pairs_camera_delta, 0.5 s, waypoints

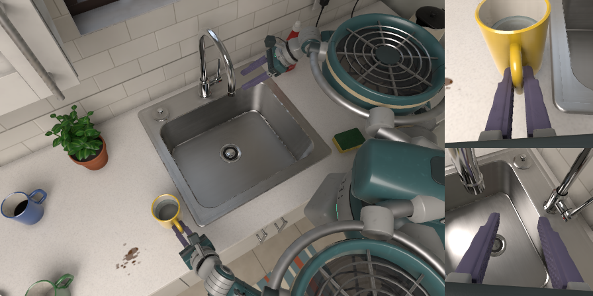R 73 -219 987, -73 33 60, -1 -88 47, 48. L -125 228 891, -52 -34 78, 79 -55 28, 11. Camera 1141, 0 -47 -88

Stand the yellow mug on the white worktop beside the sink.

R: position x=-36 y=+40 z=-48 rotation rx=+0.8 ry=-3.2 rz=-11.3 grip=-3 | L: position x=-12 y=+38 z=+24 rotation rx=+0.0 ry=-1.5 rz=-1.7 grip=-11
